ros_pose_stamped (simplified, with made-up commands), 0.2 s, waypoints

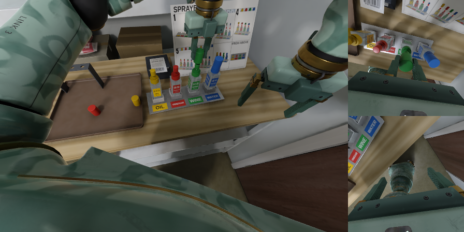R 398 -156 201, -1 0 -100, 0 -100 0, 110. L 566 59 204, -1 -1 -100, 53 -85 0, 32. Base. Head 18 60. Camera 154 21 458, 48 15 -87, 31 -95 0
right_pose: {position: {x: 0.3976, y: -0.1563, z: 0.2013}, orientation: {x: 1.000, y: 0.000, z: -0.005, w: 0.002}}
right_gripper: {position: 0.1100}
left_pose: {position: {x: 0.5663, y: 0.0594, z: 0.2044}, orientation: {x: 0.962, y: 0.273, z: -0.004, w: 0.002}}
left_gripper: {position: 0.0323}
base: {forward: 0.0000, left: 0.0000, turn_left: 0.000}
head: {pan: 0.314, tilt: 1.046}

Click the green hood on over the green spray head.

right_pose: {position: {x: 0.3977, y: -0.1564, z: 0.2012}, orientation: {x: 1.000, y: 0.000, z: -0.005, w: 0.002}}
left_pose: {position: {x: 0.5675, y: 0.0594, z: 0.2038}, orientation: {x: 0.962, y: 0.274, z: -0.002, w: 0.002}}
left_gripper: {position: 0.0226}
